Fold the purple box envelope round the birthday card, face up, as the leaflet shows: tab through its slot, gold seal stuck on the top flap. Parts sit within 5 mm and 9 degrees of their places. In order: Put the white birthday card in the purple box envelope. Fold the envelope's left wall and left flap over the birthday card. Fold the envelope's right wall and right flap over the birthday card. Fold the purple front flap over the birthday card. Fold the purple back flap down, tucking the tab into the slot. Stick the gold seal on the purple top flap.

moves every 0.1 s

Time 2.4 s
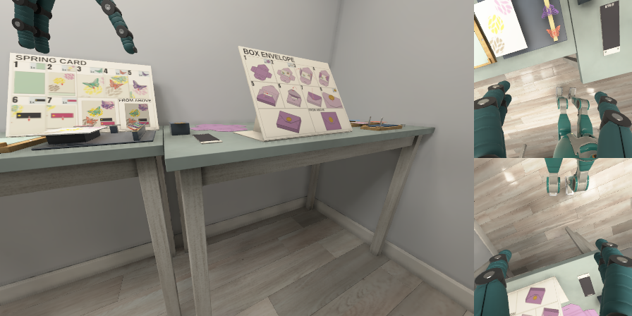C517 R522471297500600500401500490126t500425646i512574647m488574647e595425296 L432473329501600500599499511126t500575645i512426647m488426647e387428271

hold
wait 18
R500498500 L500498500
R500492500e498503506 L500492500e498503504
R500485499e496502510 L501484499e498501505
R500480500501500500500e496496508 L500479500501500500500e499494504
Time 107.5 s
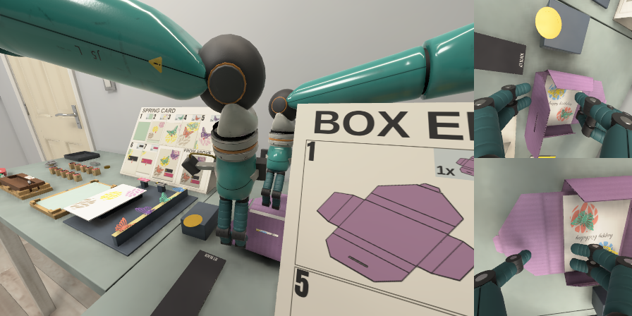C517 R524558340497600494459493409056t500459641i512533633m488531632e580481296 L500548314507595530520469593065t500542641i512459642m488459642e426471284

R508503513501500499500t500510491i500500499m500500499
R509505515t500511499i500494498m500494498
R510506515t500499501i500499499m500499500
R510506514501500500500t500498496
R509505515t500499495i500500499m500501500
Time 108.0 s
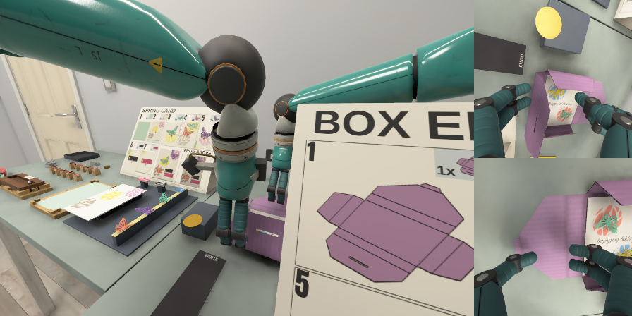C517 R529560347498600495459494409044t500468635i512530631m488529630e577483296 L500548314507595530520469593065t500542641i512459642m488459642e426471284

R509504515502499499500t500504499i500495498m500496499
R509505514t500499501i500501500m500501500
R509505514t500500499
R508504512501500500500t500499498i500503501
R504503507
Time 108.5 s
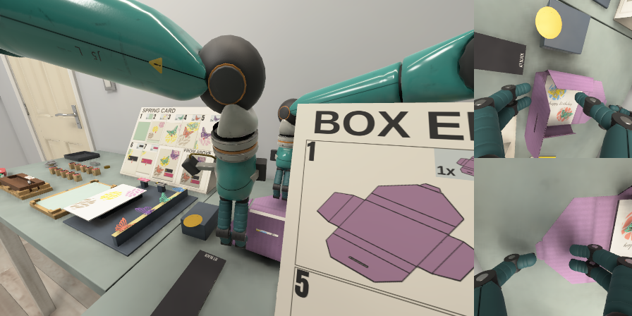C517 R534563356499600497460497408045t500468630i512531631m488530630e573485296 L500548314507595530520469593065t500542641i512459642m488459642e426471284

R502502503
R501502501
hold
R500502500
hold
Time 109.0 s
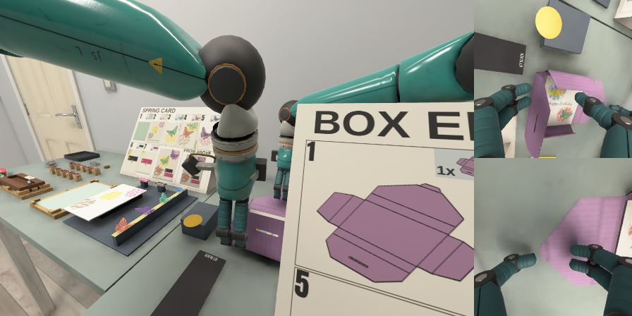C517 R534564357499600497460497408045t500468630i512531631m488530630e572486296 L500548314507595530520469593065t500542641i512459642m488459642e426471284

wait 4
R500499500
hold
hold
hold
R499503499 L501500500500499500500
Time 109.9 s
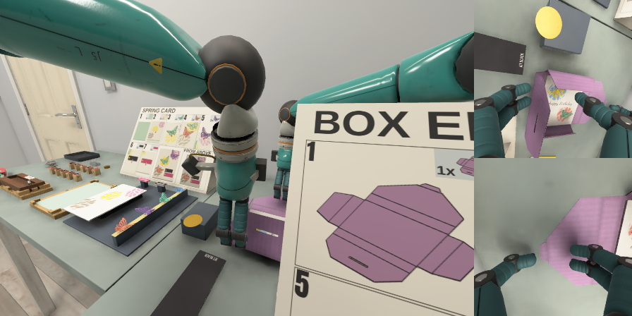C517 R534564357499600497460497408045t500468630i512531631m488530630e572486296 L500548314507595530520469593065t500542641i512459642m488459642e426471284

R499506499 L502500500500497500500
R499507499500499500500 L503500501500497500500
R500506499 L503500502500497500500
R500506499 L501501502500496500500
R500505500 L500501503501496500500
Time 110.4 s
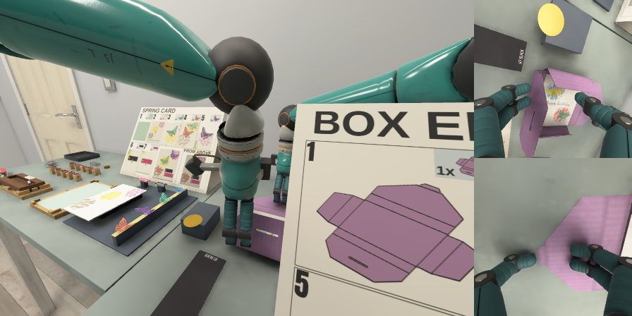C517 R534567356499600497461497408045t500468630i512531630m488530630e572487296 L501548315505595531513469594065t500542641i512459642m488459642e428472285

R500504500 L501501504501497500500
L501500505501496500500
R500504500 L502500507502495500500
Rm500501501 L503499509503496500500
L503500510503497500500
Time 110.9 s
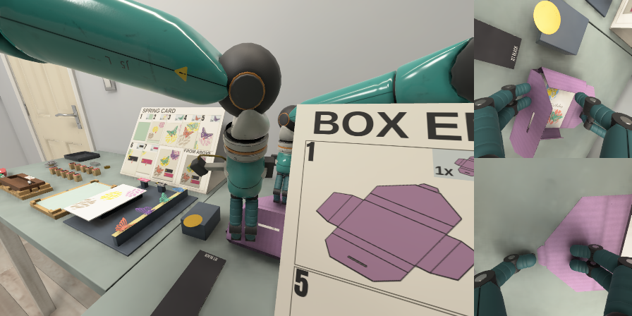C517 R534567357499600497461497408045t500468629i512531630m488530630e571487296 L502548318502594534507466594065t500542641i512459642m488459642e431473285

Rt500499500 L503501510503497500500e506498501
L504502509503498499500
L504502508504500499500
R500504500i500501502m500502501 L503504507504500500500
Rt500500501 L502505507503500500500
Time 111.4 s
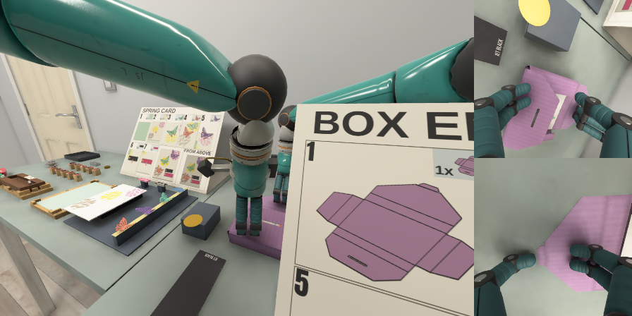C517 R534567357499600497461497408045t500468629i512531630m488530630e571487296 L504550323502592540505460592066t500542641i512459642m488459642e434473286

L502505505502500500500m500502500
Rm500502502 L501505503502500500500
L501504502
L501504502
L500504502
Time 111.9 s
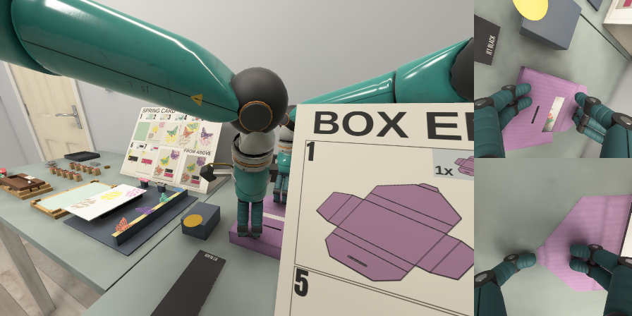C517 R534566357499600497461497408045t500468630i512531630m488530631e571487296 L505552324502591542505458591064t500542641i512460642m488461642e435475286

L500503501
Ri500502502m500503501 L500503501m500499500
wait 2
R500505500 L499503501m500498501
R500506499t500499500 Li500498501m500497501
L499503500
L498503499m500496501
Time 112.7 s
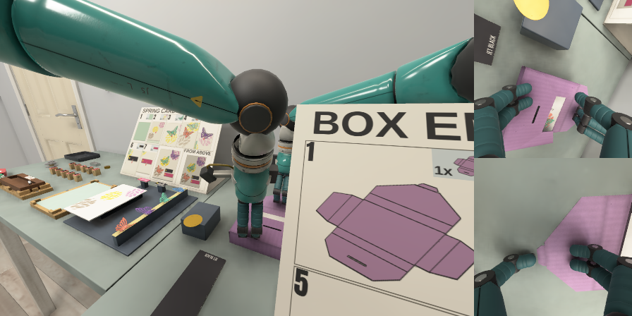C517 R534567357499600497461497408046t500468629i512530630m488531630e571487296 L505552324502591542505458591063t500542641i512461641m488461642e435475286

L498503498
Ri500503503 L498503498i500496502m500495501
Rm500503502 L498503497m500494501
hold
L498504499i500495501
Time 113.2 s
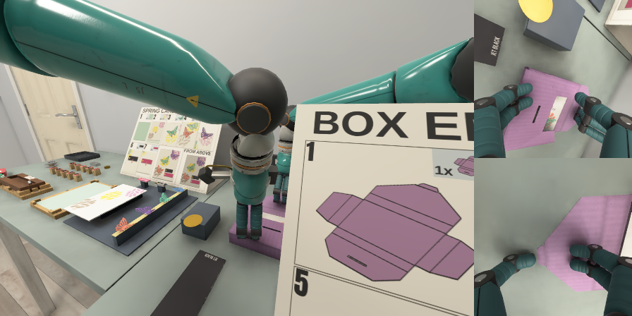C517 R534567356499600497461497408046t500468629i512530630m488531630e571487296 L504552323502591542504458591063t500542641i512462642m488462642e434475286

Rt500500501 Li500494501m500493501
Ri500504503
Li500493501
Lm500492500
Li500492500
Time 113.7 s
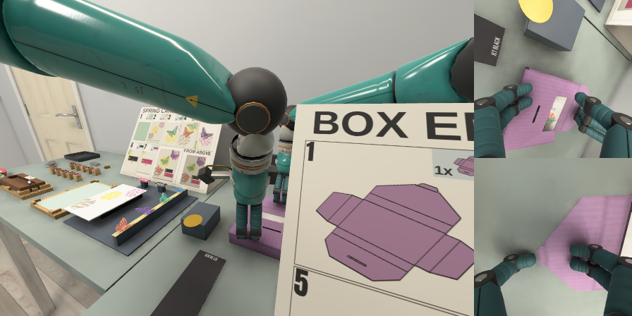C517 R534566357499600497461497408046t500468630i512531631m488531631e571487297 L504552323502591542504458591063t500542641i512461642m488461642e434475286

Lm500492500
hold
Rt500500501 Li500493501
hold
Ri500504502m500503501
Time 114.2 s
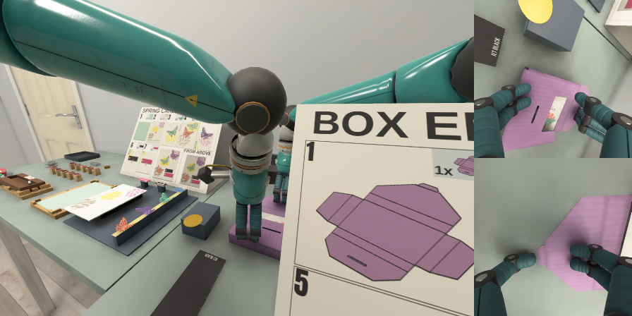C517 R534566357499600497461497408046t500468630i512531631m488531631e571487297 L504552323502591542504458591065t500542641i512460642m488459641e434475286

Rt500503500i500496501m500496500 L499504499
R499507498t500504500i500495500m500495500 Lm500494501
R499507497t500505500m500495500 L499503500
R499506497t500502500i500499500m500499500
R499506497501500499500t500504499i500499500m500499500 L500503500
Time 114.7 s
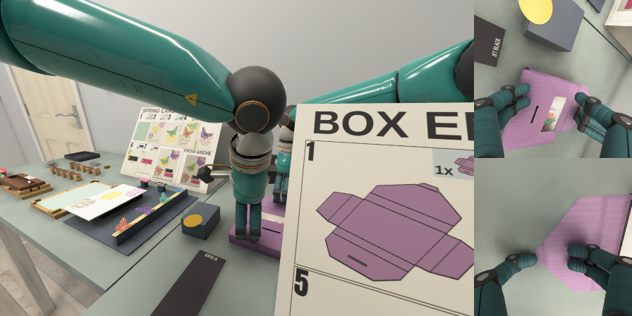C517 R534566356499600498461498408041t500469630i512527630m488527630e572487296 L504552322502591542505458591066t500542641i512458642m488458642e433475285

Rt500506498i500498499m500498499 Lm500495502
R499506497501500499500e502498500
R499505497503500498500 Lm500496502
R498504496506500497500 Li500496501m500496501
R498503496507500497500 Lm500497501
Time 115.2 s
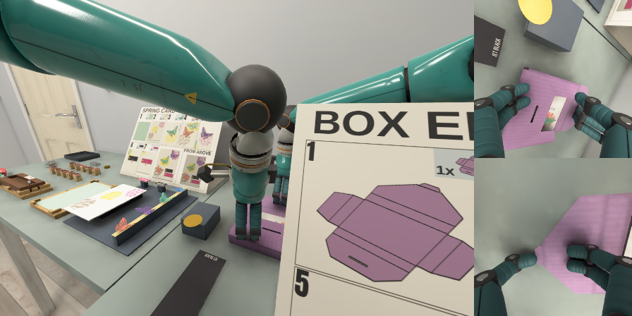C517 R534566356503600506461507408039t500469630i512525628m488526628e575485296 L504551322502591542505458591067t500542641i512458642m488458642e433475285

R499503496508500497500 Li500497501
R499503496508500496500
R499504497507500496500 Li500498500m500498500
R499504497506500497500
R499505497504500498500 Li500498500
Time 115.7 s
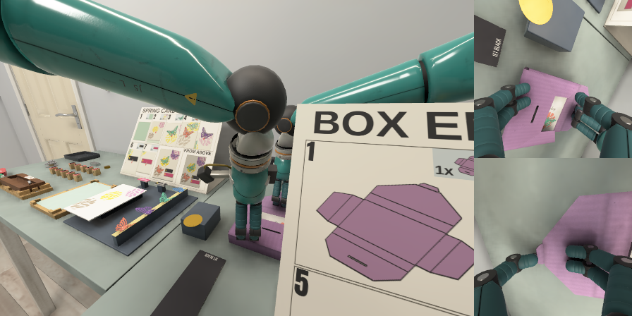C517 R533566355508598520462521410036t500471629i512524628m488524628e579483296 L504552322502591542505458591066t500542641i512458642m488459642e433475286

hold
Li500498501
Rt500505499i500500502m500500502 Lm500498501
Li500499501
Rm500500501
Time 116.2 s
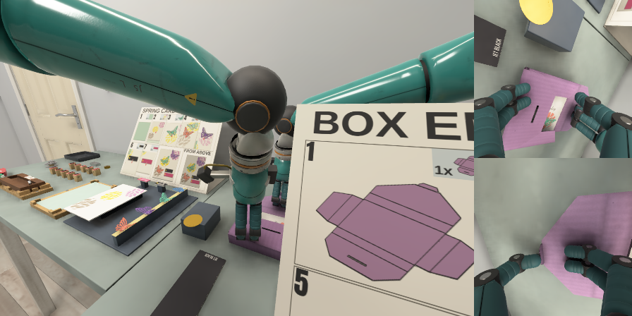C517 R533566355508598520462522410031t500475628i512523628m488523628e580483296 L504552322502591542505458591066t500542641i512459642m488459642e433475286

Rt500503500i500499501m500499501 Li500499500m500498500
Rm500500501 Lm500498500
Li500499500
Rt500502500m500500501
Ri500500501
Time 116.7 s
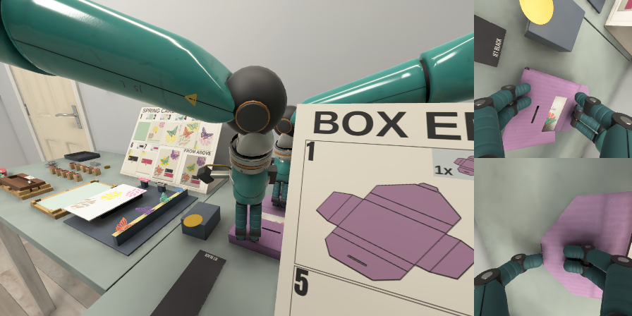C517 R533566355508598520462521410026t500478628i512521628m488522628e580483296 L504552322502591542505458591065t500542641i512459642m488459642e434475286

Ri500500502 Lm500498501
R501505500501500499500t500500501m500500502
Rm500501502 Lm500499501
R501505501
R501505501499500500500i500501502 Li500500501
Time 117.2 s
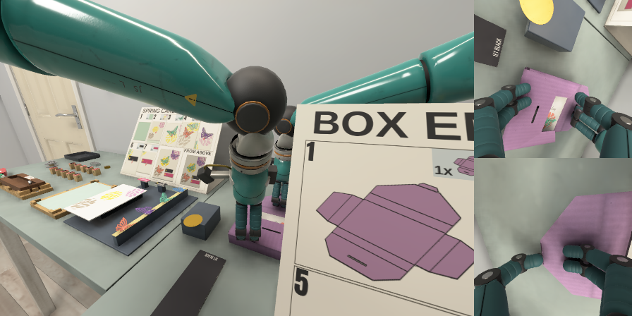C517 R533566355508598520462522410026t500478629i512521629m488521629e580483296 L504552322502591542505458591065t500542641i512459642m488460642e434475286

R501506501498500501500t500500501m500501502
R501506500498500501500t500499501
R500505500497500501500m500500502 Li500499500
R500505499496500501500t500502499m500501501 Lm500498500
R500505499496500501500t500504499i500500501m500500501
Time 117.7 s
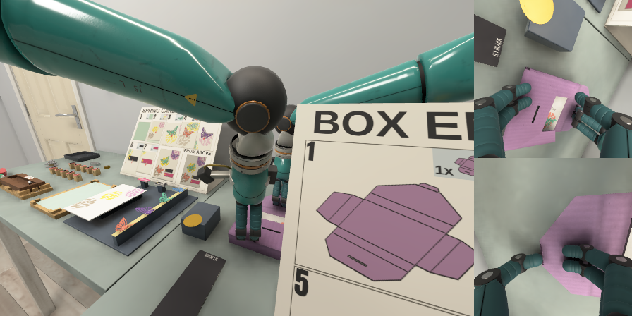C517 R533566354506599515462516409026t500477629i512520629m488520629e579483296 L504552322502591542505458591065t500542641i512460642m488460642e433475286

R500504499496500502500
R500504498496500502500t500504499i500499501m500499501 Lm500497500
R500503498495500502500
R499503498494500502500t500503499m500499500
R500502499495500502500i500499500m500499500
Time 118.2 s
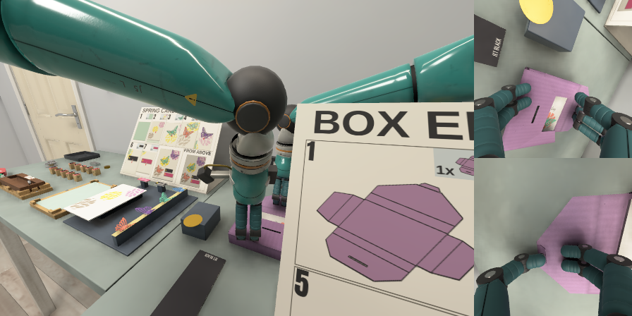C517 R533566354502600505462506408020t500482628i512518629m488518629e577485296 L504552322502591542505458591065t500542641i512460642m488460642e433475285

R500502499496500502500t500503499m500499500
Ri500498500m500498500
Rt500503500 Lm500497501
Rt500501500
Rt500500501
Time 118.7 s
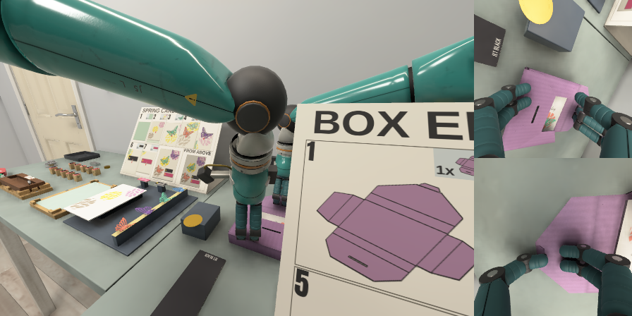C517 R533566353501600503462503408015t500485627i512517629m488517629e576485296 L504552322502591542505458591065t500542641i512459642m488459642e434475285

Rt500499501
Rt500498501i500500501m500500501
hold
R500503501t500498501i500501501m500501501
Rt500498501
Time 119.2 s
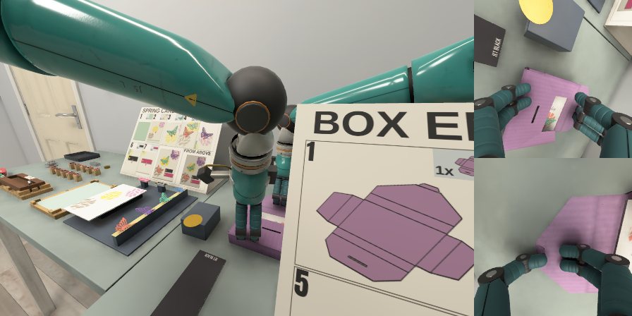C517 R533566353501600503462503408016t500483628i512516630m488517630e576485296 L504552322502591542505458591065t500542641i512459642m488460642e433475285

hold
Li500499501
hold
Rt500498501i500502501
R500501500t500494502i500505501m500505501 Lm500497501
R500500500t500489503i500511501m500510501 L500503501
R500499500t500487502i500513501m500513501 L500504501
R500498500t500488501i500511500m500511500
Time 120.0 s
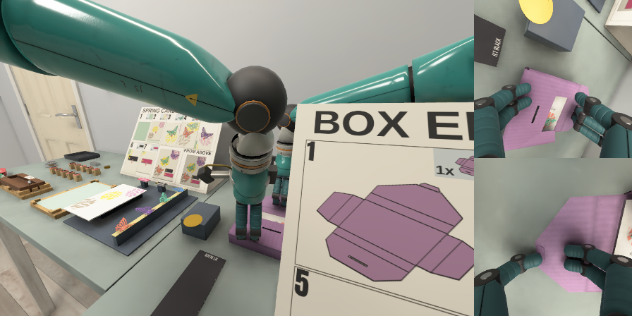C517 R533566353501600503462503408033t500474630i512525630m488525631e577485296 L504552322502591542505458591065t500542641i512460642m488460642e434475285

R500497501498500501500t500491501i500506500m500506500
R501498503494500502500t500498500i500501500m500501500
R501499504490500504500t500500499i500501500m500501500
R501500505488500506500
R501502503490500505500 Lm500496501
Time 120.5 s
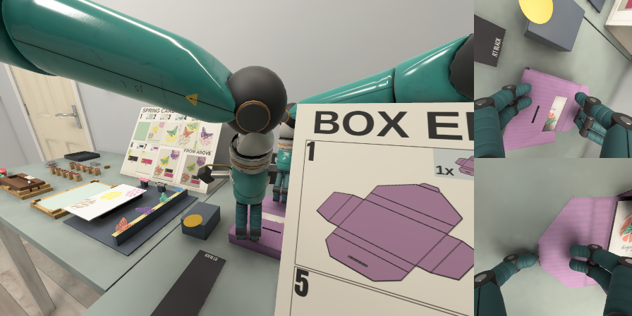C517 R533565354497600492461491408045t500468630i512530630m488530631e569487297 L504552322502591542505458591065t500542641i512460642m488460642e434475285

R500503501494500502500 Li500498500
R500503500
hold
hold
R499502497t500500501
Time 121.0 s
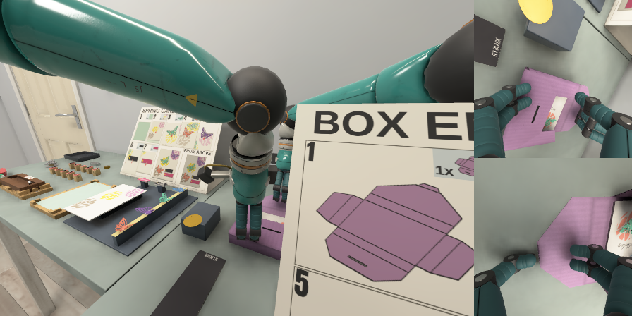C517 R533566354494599485462483409046t500468629i512531630m488531631e564488297 L504552322502591542505458591065t500542641i512460642m488460642e434475285

R498501493 L500505501
R498500492
R499500494
R499500496499500501500
R499499497 Lm500496501
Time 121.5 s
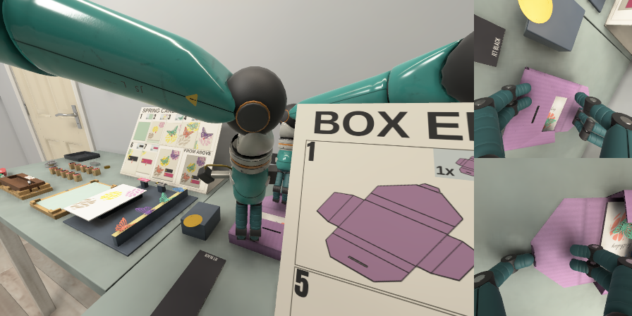C517 R532565352494599485462484409049t500464630i512531630m488531631e569488297 L504552322502591541505459591065t500542641i512460642m488460642e434475285

R499495498t500505499
R499491498
R498486497t500507498 Li500497501
R497482495e509486501 Lm500496501
R496479492499500500500t500508497
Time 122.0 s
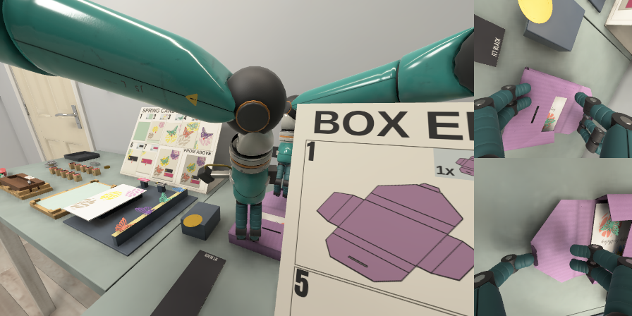C517 R532559351493599485462483409049t500465630i512531630m488531631e572484297 L504552322502591541505459591065t500542641i512459642m488459642e434475285

R495478489 Li500498501
R493478486497499501500t500507498
R493478483496499502500t500506499 Lm500496502
R493480482495497502500
R494483484495495501500t500502500
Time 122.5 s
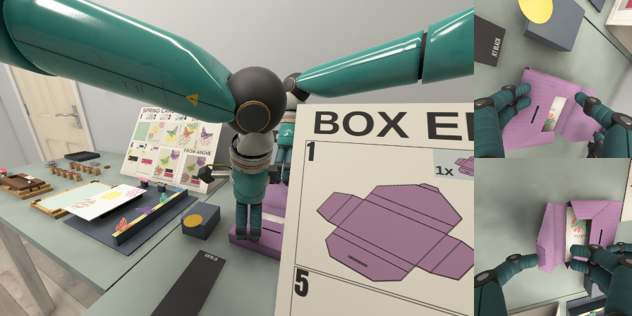C517 R529546343492598480464478409042t500472628i512531630m488531631e578477297 L504552322502591541505459591065t500542641i512460642m488459642e434475285

R496490490
Rt500499500
Rt500496501
hold
Rt500497501
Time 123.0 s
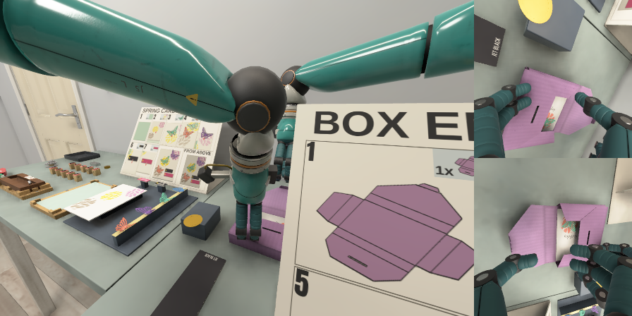C517 R528544341492597477466476409044t500470629i512531630m488531631e579476297 L504552322502591541505459591065t500542641i512460642m488459642e434475285

hold
R500500501
Lm500496501
hold
R500500501
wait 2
R503505509501501500500
R506510517502502500500
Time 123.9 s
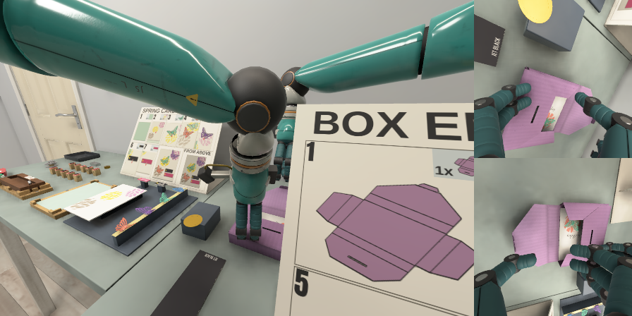C517 R529545343492597478465477409045t500469629i512531630m488531631e578477297 L504552323502591541505458591065t500542641i512460642m488459642e434475285

R508512519503503499500
R508512519503503499500
R506514517502502499500
R505516514502501499500
R504518511502501499500 L499505500i500497501
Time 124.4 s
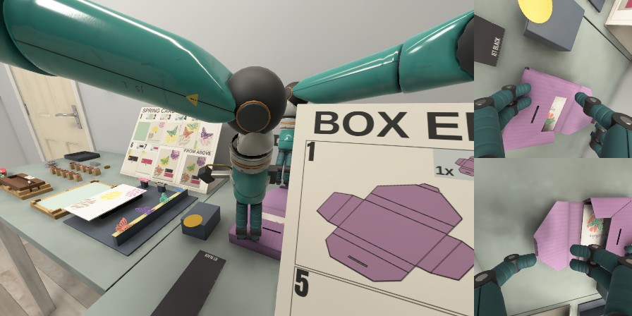C517 R532552352493598483462481410045t500468629i512531630m488531631e572481297 L504552322502591541505459591065t500542641i512460642m488460642e434475285

R503519508502500499500
R502520504
R501520501
R498517498
R497513495e503503499
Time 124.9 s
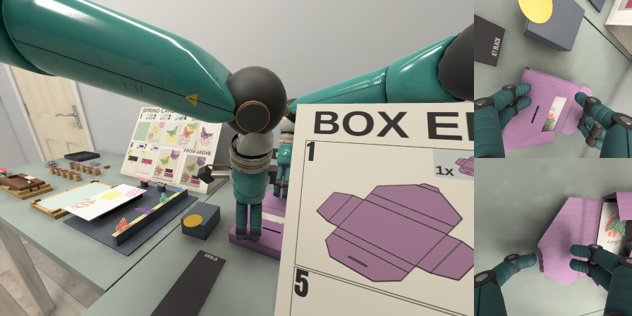C517 R532562353493598484462483409045t500468629i512531630m488531631e568486297 L504552322502591541505458591065t500542641i512460642m488460642e434475285

R497508493
R497504492
R497502492
R497498493
R497492495
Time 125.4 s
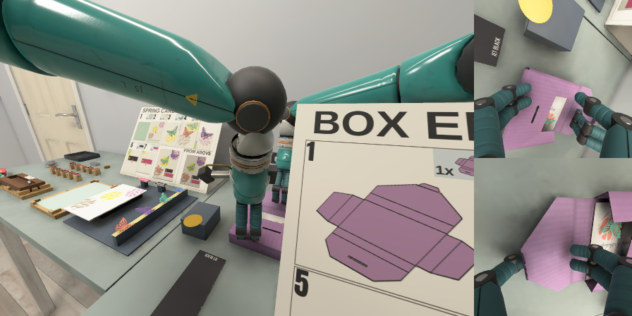C517 R531563348494599484462483409045t500468629i512531630m488531631e572486297 L504552322502591542505458591065t500542641i512460642m488460642e434475285

R497488495 Lm500495501
R497484494
R497482492499500501500 Li500496501
R497482491497500501500
R496484491497500501500
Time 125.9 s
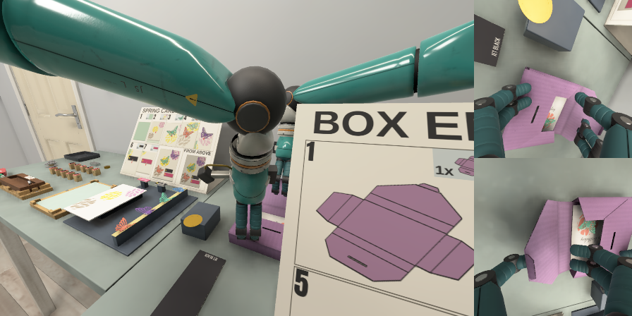C517 R529555345493598483462481409045t500468630i512531630m488531631e577481296 L504552322502591542505458591065t500542641i512460642m488460642e434475285

R497490495498500501500
hold
Li500496500
hold
hold
R499492492499494502500t500495505i500505505m500505505
